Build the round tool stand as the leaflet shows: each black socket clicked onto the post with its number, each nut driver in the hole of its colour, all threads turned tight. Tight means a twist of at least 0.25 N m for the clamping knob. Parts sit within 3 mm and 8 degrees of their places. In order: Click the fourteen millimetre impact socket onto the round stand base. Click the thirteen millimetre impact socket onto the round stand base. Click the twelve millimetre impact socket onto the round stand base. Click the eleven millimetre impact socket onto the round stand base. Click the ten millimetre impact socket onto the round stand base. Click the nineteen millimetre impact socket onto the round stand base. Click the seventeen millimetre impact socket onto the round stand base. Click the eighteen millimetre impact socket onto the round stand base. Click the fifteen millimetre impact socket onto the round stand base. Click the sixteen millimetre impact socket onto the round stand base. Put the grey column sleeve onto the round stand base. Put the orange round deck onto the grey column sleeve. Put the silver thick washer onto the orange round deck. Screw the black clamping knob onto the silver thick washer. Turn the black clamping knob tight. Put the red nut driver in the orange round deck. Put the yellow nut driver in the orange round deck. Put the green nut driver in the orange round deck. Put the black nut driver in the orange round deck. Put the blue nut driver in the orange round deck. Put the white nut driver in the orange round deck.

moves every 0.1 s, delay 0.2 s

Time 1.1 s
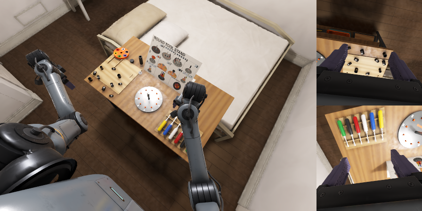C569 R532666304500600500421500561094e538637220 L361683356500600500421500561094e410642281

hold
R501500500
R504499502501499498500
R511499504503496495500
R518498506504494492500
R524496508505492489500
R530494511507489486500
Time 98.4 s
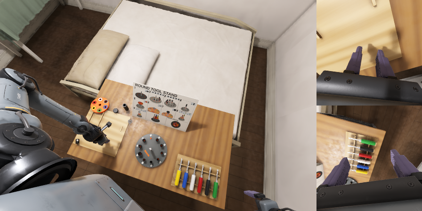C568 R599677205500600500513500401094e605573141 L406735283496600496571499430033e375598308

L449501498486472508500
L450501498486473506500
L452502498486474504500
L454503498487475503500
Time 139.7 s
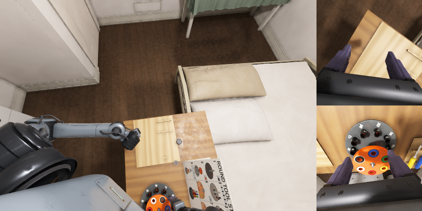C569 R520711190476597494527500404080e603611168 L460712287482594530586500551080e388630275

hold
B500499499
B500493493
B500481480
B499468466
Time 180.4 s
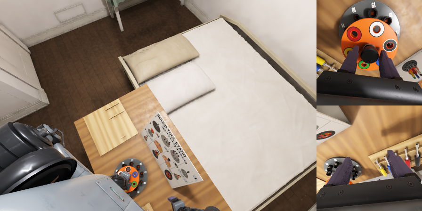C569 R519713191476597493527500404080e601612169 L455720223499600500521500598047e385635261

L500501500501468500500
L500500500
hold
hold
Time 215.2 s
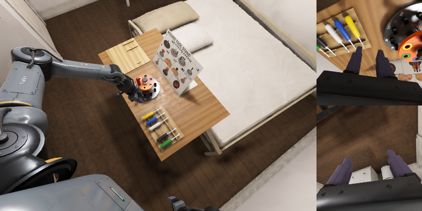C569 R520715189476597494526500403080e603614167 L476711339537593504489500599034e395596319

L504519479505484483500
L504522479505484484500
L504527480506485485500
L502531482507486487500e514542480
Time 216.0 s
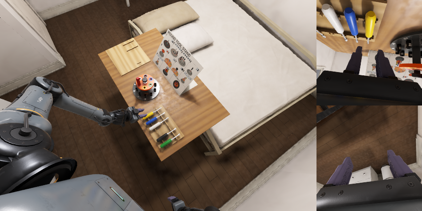C569 R520715189476597494526500403080e603614167 L479732323564567538449500586034e398622303

hold
L499502500500499500500
L499501499
hold
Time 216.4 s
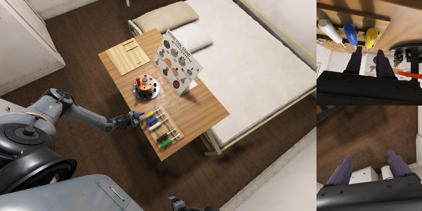C569 R520715189476597494526500403080e603614167 L479738322565564540447500585034e400626300

L500503500
L500513499500499500500
L500521498
L500524498500499500500
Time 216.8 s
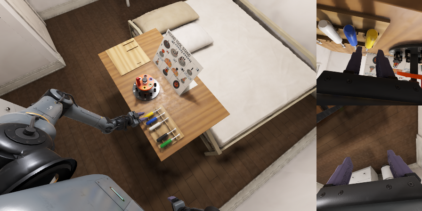C569 R520715189476597494526500403080e603614167 L479740322565564541447500585034e402628299

L499519500500499500466
L500510500
hold
hold
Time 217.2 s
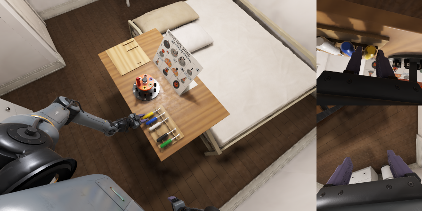C569 R520715189476597494526500403080e603614167 L479748321564564542445500584034e406634294

hold
hold
L499497500
L500490500
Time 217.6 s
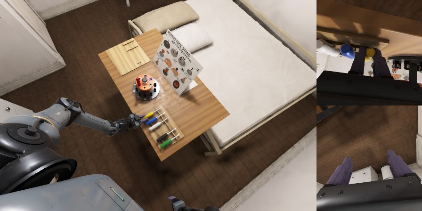C569 R520715189476597494526500403080e603614167 L479749321564564542445500584023e406634294

L500481501e490486513
L500473501500501500500
L500466502499502501500
L500458504498505503500
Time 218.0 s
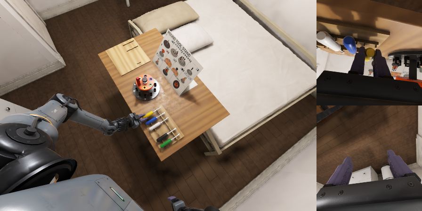C569 R520715189476597494526500403080e603614167 L479741321564565541446500584023e402628299

L501453509497508505500
L501453513495512508500
L501456514494515511500
L500462515495517513500
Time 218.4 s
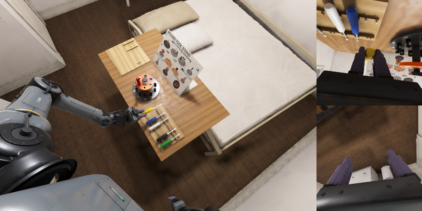C569 R520715189476597494526500403080e603614167 L479722324562572531456500590023e392610309

L500468515495518514500e498464517
L500473516496518514500
L499475518497518515500
L498478518497519517500
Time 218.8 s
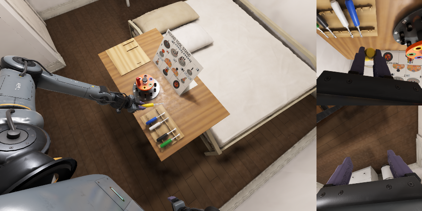C569 R520715189476597494526500403080e603614167 L479707331552585511480499598023e390594316

L499478520499521518500
L500479522500522520500
L499480524502524521500
L500480526505526522500
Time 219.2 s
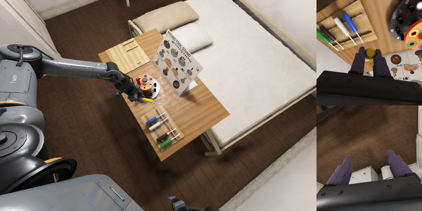C569 R520715189476597494526500403080e603614167 L478698339528596497512499599023e398590323

L499482528508527523500e551491520
L499483529510528523500
L499484530513528522500
L499487530515529521500
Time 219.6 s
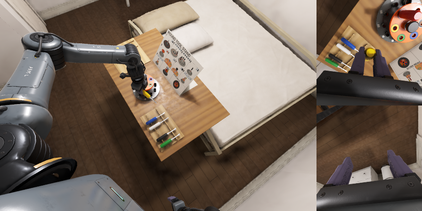C569 R520715189476597494526500403080e603614167 L478690350496600504550499586023e418587331

L500489530517529519500e537485507
L501491531520529517500e529485505
L501493530520527514500
L501497525519524510500
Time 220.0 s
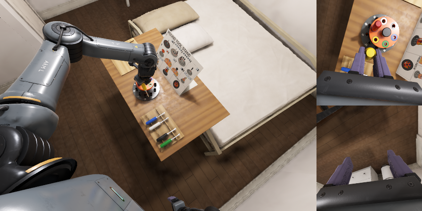C569 R520715189476597494526500403080e603614167 L477684364476591535583500556023e433581334

L501502520516519507500e499506499
L500509512509511504500
L501512506504505502500
L501507502
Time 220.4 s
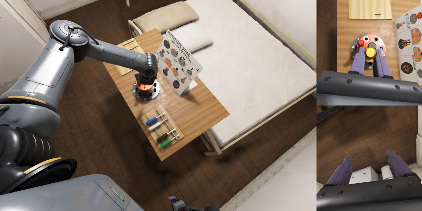C569 R520715189476597494526500403080e603614167 L477686372480578560595500532023e434583333

L500502500501501500500
hold
hold
L500498502
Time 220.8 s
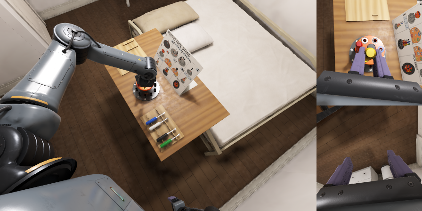C569 R520715189476597494526500403080e603614167 L477687372481576562595500530023e435584333

L499497504499500499500
L499499503
L500503501
hold
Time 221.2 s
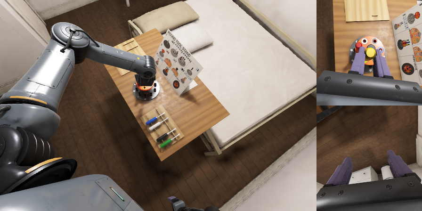C569 R520715189476597494526500403080e603614167 L477687374481577561595500530023e433584333

hold
hold
L500502500
L500504500500500501500
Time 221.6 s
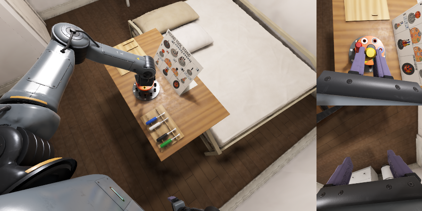C569 R520715189476597494526500403080e603614167 L477688374481577561595500530023e434584333

L499507500
L500509500
L500514499
L500517499
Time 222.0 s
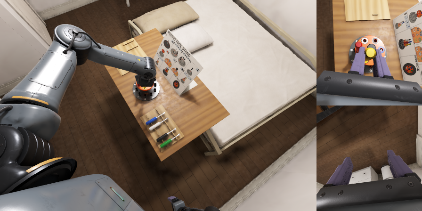C569 R520715189476597494526500403080e603614167 L477691374481577561595501530023e435586333

L500522500
L500526500
L500525500
L500522500
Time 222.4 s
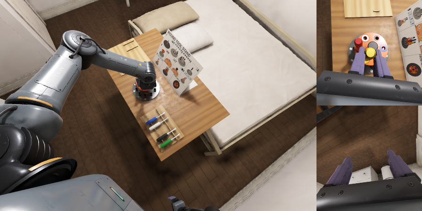C569 R520715189476597494526500403080e603614167 L477700374480577561595501530023e438591331

L500517500
L500512499
L500508499
L500506500
